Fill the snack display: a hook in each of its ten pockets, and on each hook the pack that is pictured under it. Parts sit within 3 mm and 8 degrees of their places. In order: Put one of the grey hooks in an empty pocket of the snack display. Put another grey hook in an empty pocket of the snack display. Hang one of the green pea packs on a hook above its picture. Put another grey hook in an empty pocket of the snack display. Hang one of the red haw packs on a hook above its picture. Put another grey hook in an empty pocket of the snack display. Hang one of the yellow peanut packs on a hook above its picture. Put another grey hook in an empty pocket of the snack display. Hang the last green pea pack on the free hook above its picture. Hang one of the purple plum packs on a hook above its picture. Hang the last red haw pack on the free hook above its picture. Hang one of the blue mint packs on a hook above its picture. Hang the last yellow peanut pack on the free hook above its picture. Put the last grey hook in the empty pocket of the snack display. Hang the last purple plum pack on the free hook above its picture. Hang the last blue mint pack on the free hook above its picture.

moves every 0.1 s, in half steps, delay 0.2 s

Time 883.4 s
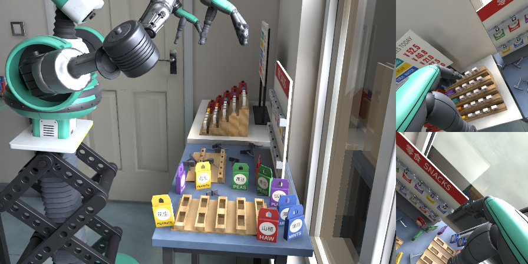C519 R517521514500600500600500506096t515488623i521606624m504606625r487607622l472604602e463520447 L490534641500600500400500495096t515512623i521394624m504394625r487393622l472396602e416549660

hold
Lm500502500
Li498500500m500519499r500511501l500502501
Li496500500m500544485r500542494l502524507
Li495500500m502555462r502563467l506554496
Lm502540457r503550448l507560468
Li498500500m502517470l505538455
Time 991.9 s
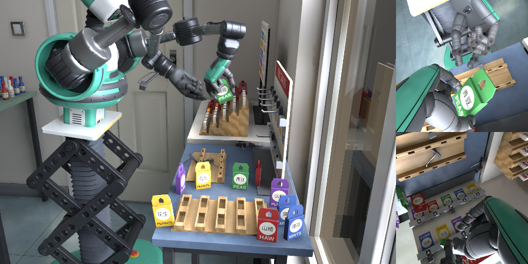C519 R503571557576523439533568566005t515532625i515561626m507543574r490541566l479540559e467499500 L524564552538590521592460502030t515484624i515423626m507455563r490457556l478458550e489519609

R540478393530492546500 L532416556502500500500e483452516
R539488400530492548500 L512438550e487466524
R539496406534490545500 L502456541e491472521
R538508410539492540500 L498478525
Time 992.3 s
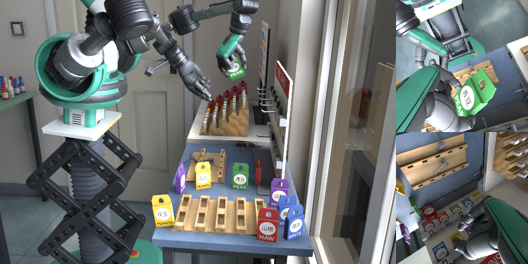C519 R510568537566556451508560580005t515532625i515561626m507543574r490540566l479539560e455506465 L531548563539590521592460502030t515484624i515423626m507455563r490457556l478458550e486510612

R539516406545496532500
R538526404548498529500
R538532402549498525500
R535538407546506511500
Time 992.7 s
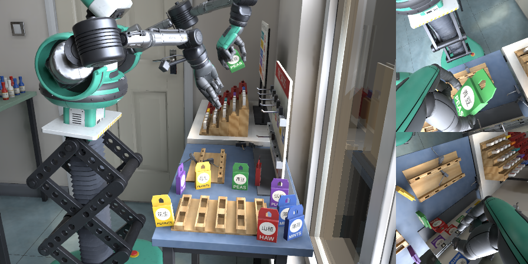C519 R516572519551582475493533594005t515532625i515561626m507543574r490540566l479539560e442521447 L531545566539590521592460502030t515484624i515423626m507455563r490457556l478458550e485508614

R532540414538514497500
R524536432529516491500
R517528451518514491500
R508514473509508496500
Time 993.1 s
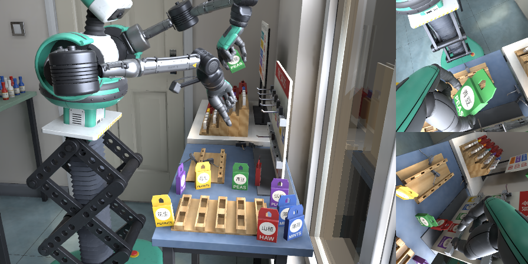C519 R523580502548588496499505600005t515532625i515561626m507543574r490540566l479539560e431533439 L531545566539590521592460502030t515484624i515423626m507455563r490457556l478458550e485508614

hold
hold
R500500502
hold
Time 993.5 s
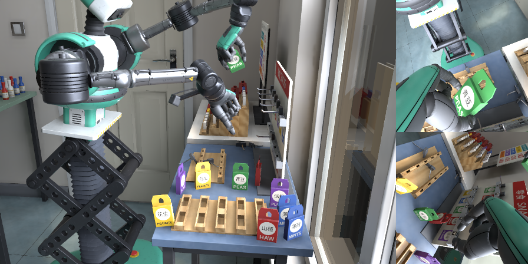C519 R524582499550587498502501600005t515532625i515561626m507543574r490540566l479539560e429535438 L531545566539590521592460502030t515484624i515423626m507455563r490457556l478458550e485508614

L500510498504504499500
L501528498510512498500
L503554495515522494500
L505576495522532488500
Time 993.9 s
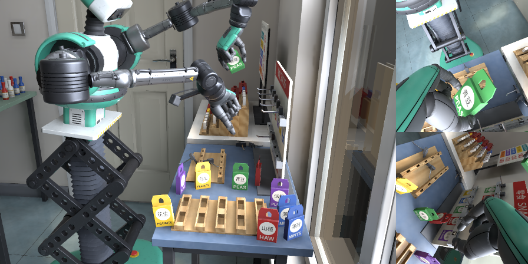C519 R524583499550587498502501600005t515532625i515561626m507543574r490540566l479539560e429535438 L531548566540589522591459497030t515484624i515423626m507455563r490457556l478458550e485509613

L505590495530540487500e507518486
Re500492500 L505592495534544486500e503514481
L504588493533546484500e504516476
L504586493531546484500e504516474
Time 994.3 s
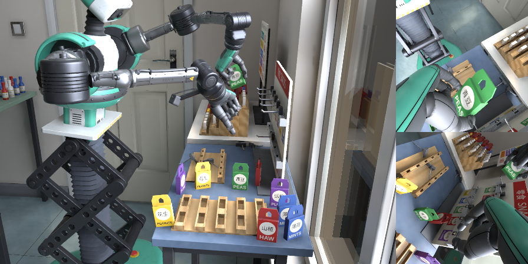C519 R524582499550587498502501600005t515532625i515561626m507543574r490540566l479539560e429535438 L533567565556578526581455462030t515484624i515423626m507455563r490457556l478458550e487513611

L505586495533546484500
L505582497533546484500t500485498i502515498
L503584495534546486500
L503582495534546486500
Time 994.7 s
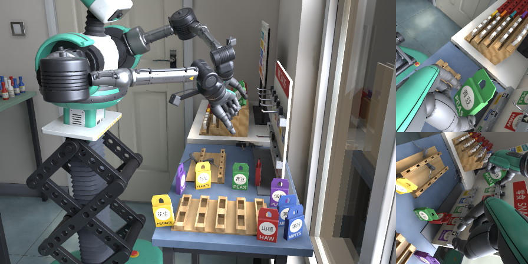C519 R524582499550587498502501600005t515532625i515561626m507543574r490540566l479539560e429534438 L535582564571567523561458433030t515484624i515423626m507455563r490457556l478458550e488517606

L505584495534546486500e507548471
L505584497533546484500e510560483
L507588496533546484500e512578491
L514590497533546484500e511592495
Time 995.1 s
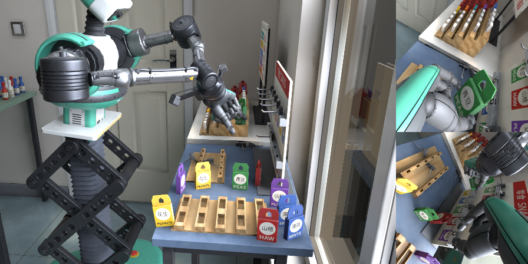C519 R524582499550587498502501600005t515532625i515561626m507543574r490540566l479539560e429534438 L537598562583554512532472409030t514484624i515423626m507455563r490457556l478458550e489526600

L521588495531544484500e507596502
L532584494529542485500e501596506
L539568492524534488500e497582511
L542542496517522492500e496560509
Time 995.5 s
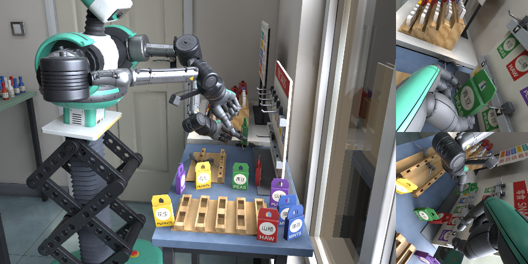C519 R524582499550587498502501600005t515532625i515561626m507543574r490540566l479539560e429534438 L541616561590544496500492400030t514484624i515423626m507455563r490457556l478458550e490544600

L536516497509512494500e498532509
L521506501
Lt502485498
hold
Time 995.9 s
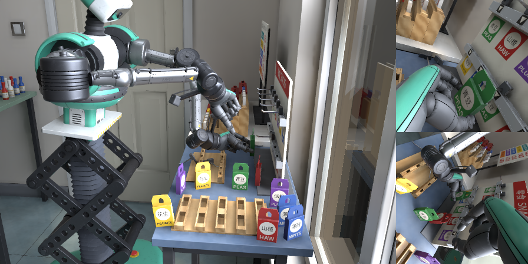C519 R524583499550587498502501600005t515532625i515561626m507543574r490540566l479539560e429534438 L548622560591540490489500401030t514484624i515423626m507455563r490457556l478458550e490553601

hold
L502504500497496503500
L508508498495492503500e496518501
L510508498e495522503
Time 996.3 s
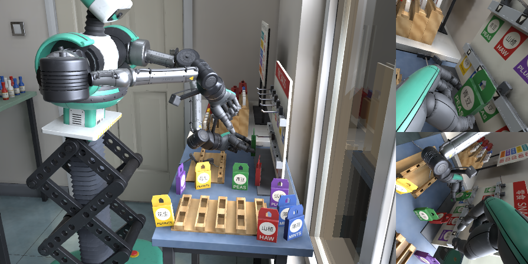C519 R524582499550587498502501600005t515532625i515561626m507543574r490540566l479539560e429534438 L548622560591541490490499401030t514484624i515423626m507455563r490457556l478458550e490553601

L513504501e497518505
L516502498500500500500e497516503
L518506498e496518501
L520506497e496518499
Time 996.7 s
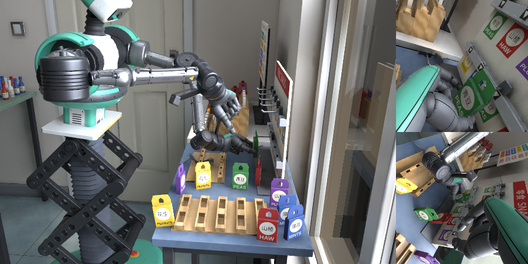C519 R524582499550587498502501600005t515532625i515561626m507543574r490540566l479539560e429534438 L552624560591542492493498400030t514484624i515423626m507455563r490457556l478458550e489557602

L518504498e496516499
L518500498t503485498e496514501
L516500500500500500500e496514501
L514504499e496514501
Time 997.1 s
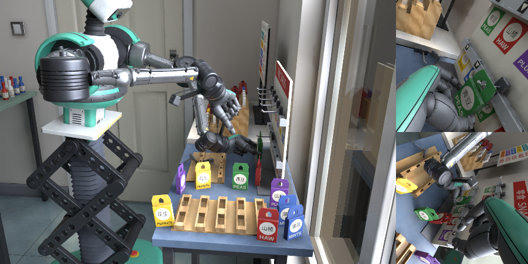C519 R524582499550587498502501600005t515532625i515561626m507543574r490540566l479539560e429534438 L555625559591542492493498400030t514484624i515423626m507455563r490457556l478458550e488560602

L510506498e496514499
L506506499e498512499
L502504500
L498504500
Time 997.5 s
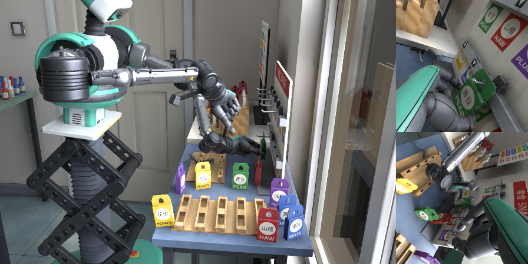C519 R524583499550587498502501600005t515532625i515561626m507543574r490540566l479539560e429534438 L558626559591542492493498400030t516484624i515423626m507455563r490457556l478458550e487563601

hold
hold
hold
Lt501488498i501511498
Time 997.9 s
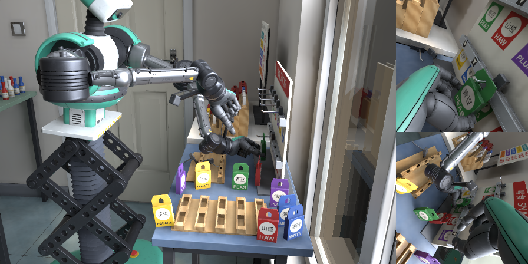C519 R524582499550587498502501600005t515532625i515561626m507543574r490540566l479539560e429534438 L557626559591542492493498400030t516484624i515423626m507455563r490457556l478458550e487563601

Lt500496500i500504500
Lt500501500i500499500
Lt500501500i500499500
Lt500501500i500498500
Lt500502500i500498500
Lt500505500i500495500m500500502r500501501l500501501
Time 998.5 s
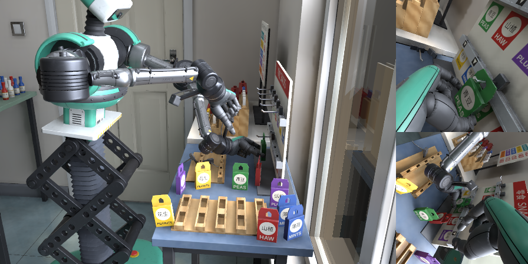C519 R524583499550587498502501600005t515532625i515561626m507543574r490540566l479539560e429534438 L557626559591542492493498400034t515486625i515421626m507455563r490457556l478458550e487563601

Lt500510500i500491500m500501506r500501502l501503503
Lt500508500r500502506l500501504
Lm500500506r500501504l501501503
Lm500500506r500501507l501500505
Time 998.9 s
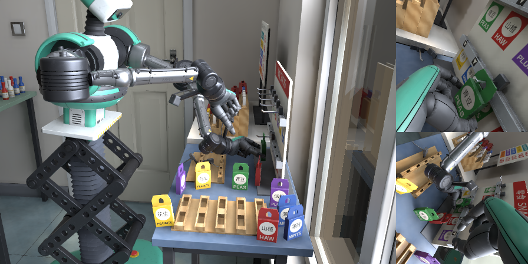C519 R524582499550587498502501600005t515532625i515561626m507543574r490540566l479539560e429534438 L557626559591542492493498400047t515495625i515412626m507456568r490459560l478460554e487563601

L490494502
L480490503498498500500r500501503l500500503
L467486502492494502500r500500502l500500502
L460484504483488504500
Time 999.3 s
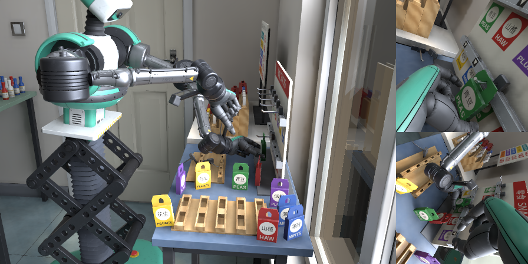C519 R524583499550587498502501600005t515532625i515561626m507543574r490540566l479539560e429534438 L556626559591542492493497400048t515496625i515411626m507456574r490460565l479461558e488563603

L451482504472480505500r500500501
L447484503464474505500
L443488502458472506500
L443488502454470507500
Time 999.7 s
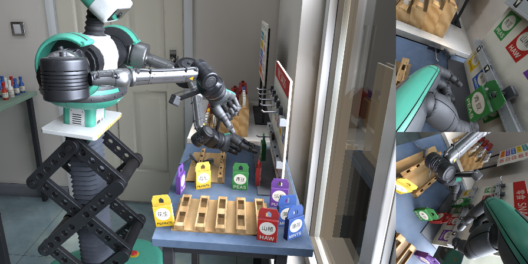C519 R524582499550587498502501600005t515532625i515561626m507543574r490540566l479539560e429534438 L546622560590544496505480402048t515496625i515411626m507456574r490460566l479461559e489562607

L445490503454468507500
L447490501453466510500
L447492501455466509500
L447492501457464509500
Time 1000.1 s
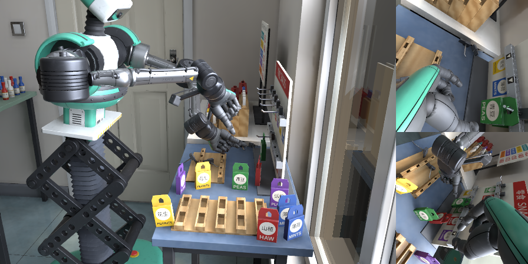C519 R524582499550587498502501600005t515532625i515561626m507543574r490540566l479539560e429534438 L535620560588548501527452416048t515496625i515411626m507456574r490460566l479461559e489564614

L449494500461458510500e498504517
L451494500463456509500e505486511
L452492499466454511500e507478513
L453494501466454511500e506480517
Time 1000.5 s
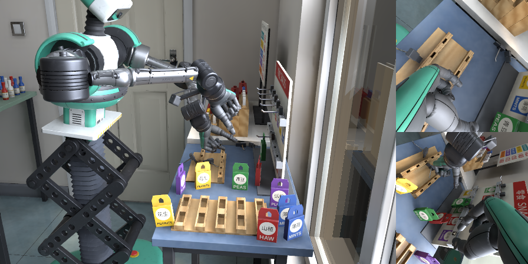C519 R524582499550587498502501600005t515532625i515561626m507543574r490540566l479539560e429534438 L523619561582555512553433447048t515496625i515411626m507456574r490460566l479461559e488565618

L453494501466454512500e506476523
L451496502466456512500e507474529
L451498502468454514500e503482530
L449500502473452515500e497502530
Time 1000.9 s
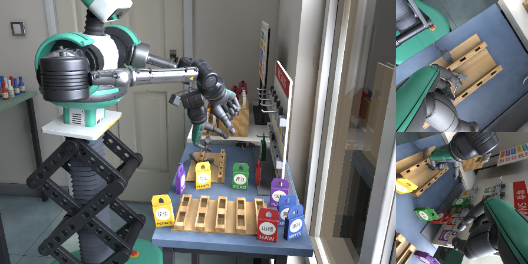C519 R524582499550587498502501600005t515532625i515561626m507543574r490540566l479539560e429534438 L514618561573564522568430479048t515496625i515411626m507456574r490460566l479461559e490561622

L451502502475450516500e492516527
L450506504480450517500
L450510506480450519500
L450516508480452519500
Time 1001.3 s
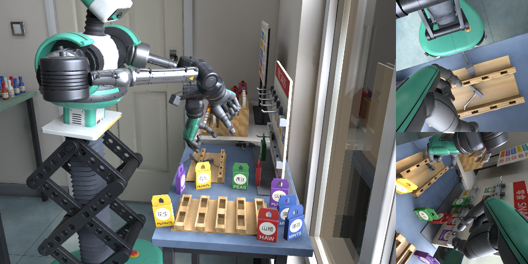C519 R524583499550587498502501600005t515532625i515561626m507543574r490540566l479539560e429534438 L503618562556576532576437515048t515496625i515411626m507456574r490460566l479461559e488563628

L460528512482456517500
L468536514483460516500
L485540514489468513500
L499542513492480508500
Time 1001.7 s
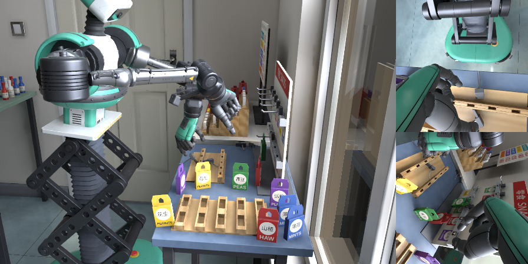C519 R524582499550587498502501600005t515532625i515561626m507543574r490540566l479539560e429534438 L493625564533587537573452549048t515496625i515411626m507456574r490460566l479461559e484569636

L506536509497490503500
L506528507
L503514503
L500506502
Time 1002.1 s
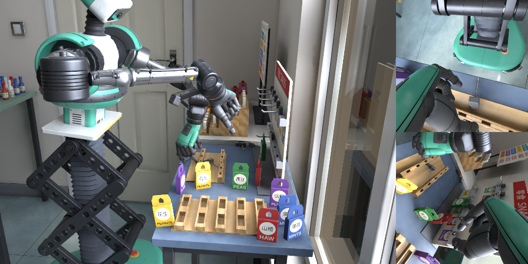C519 R524583499550587498502501600005t515532625i515561626m507543574r490540566l479539560e429534438 L494631566528589537570455555048t515496625i515411626m507456574r490460566l479461559e482573639

hold
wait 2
L507496504500494498500t500495500i500504500
L517490510501484496500t500490500i500509500
L531486515502474493500t500489500i500510500
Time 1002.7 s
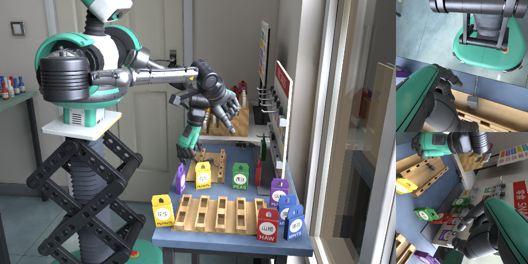C519 R524582499550587498502501600005t515532625i515561626m507543574r490540566l479539560e429534438 L494632566528589537570455555048t515496625i515411626m507456574r490460566l479461559e482573639

L537482518502468491500t500490500i500510500
L545482522503460489500t500491500i500512500
L547480525505454488500t500491500i500513500
L549480525505450486500t500491500i500507500
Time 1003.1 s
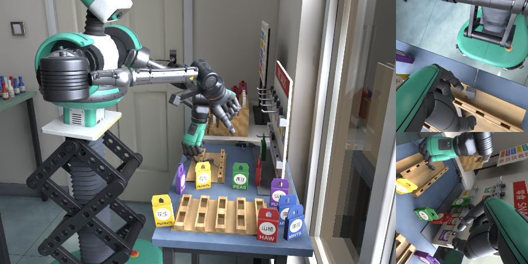C519 R524582499550587498502501600005t515532625i515561626m507543574r490540566l479539560e429534438 L500629570525587543556451567029t515484625i515423626m507456574r490460566l479461559e481571642

L551482524504448484500t500497500i500503499e503482514
L550484527504448484500t500496499i500508498r500500499
L550484527505446486500t500498500i500503500r501500500
L550486527504446484500t500498500i500501500r501500500
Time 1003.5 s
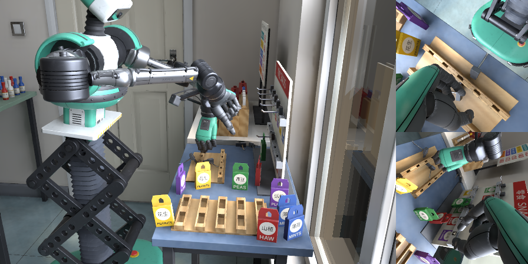C519 R524583499550587498502501600005t515532625i515561626m507543574r490540566l479539560e429534438 L510625575515583554525444579016t515475625i515433625m507456574r490460566l479461559e482568645

L550490527504444484500t500493499i501504499m500500499r500500499l500500499
L548492527502446483500t499500500i499500500m500500501r499500500l501500500
L546494530500446482500t500496499i500504499m499500500r499500499
L545496530497446480500t500501501i499497501m500500501r500500501l500500501
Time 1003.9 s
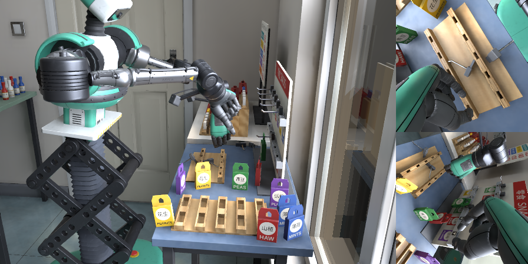C519 R524582499550587498502501600005t515532625i515561626m507543574r490540566l479539560e429534438 L519623581501580559488441580008t515470624i516439624m507456573r490460566l479461559e482567646

L545500532498446482500
L545500532498446482500
L545500532497446480500
L543500533497446480500e496494509
